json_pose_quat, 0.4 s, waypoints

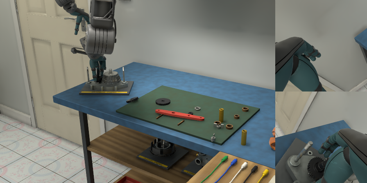R 162 132 870, 1 1 -100, 72 69 1, 66, tips 15 6 124, 23 87 125, 6 87 125, -10 40 64. L 299 491 1012, 1 0 -100, -99 -17 -1, 96, tips 15 12 123, 21 -106 124, 4 -106 125, -13 -107 122. Base. Camera -648 -1366 1473, 53 76 -38, 81 -59 -5
{"right": {"position": [0.162, 0.132, 0.870], "rotation": [0.003, 0.394, 0.919, 0.006], "gripper": 0.066, "thumb": [0.015, 0.006, 0.124], "index": [0.023, 0.087, 0.125], "middle": [0.006, 0.087, 0.125], "ring": [-0.010, 0.040, 0.064]}, "left": {"position": [0.299, 0.491, 1.012], "rotation": [0.004, -0.765, 0.644, -0.001], "gripper": 0.096, "thumb": [0.015, 0.012, 0.123], "index": [0.021, -0.106, 0.124], "middle": [0.004, -0.106, 0.125], "ring": [-0.013, -0.107, 0.122]}, "base": [0.000, 0.000, 0.000]}

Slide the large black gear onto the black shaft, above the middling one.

{"right": {"position": [0.162, 0.132, 0.885], "gripper": 0.065, "thumb": [0.015, 0.007, 0.124], "index": [0.023, 0.088, 0.125], "ring": [-0.010, 0.040, 0.066]}}
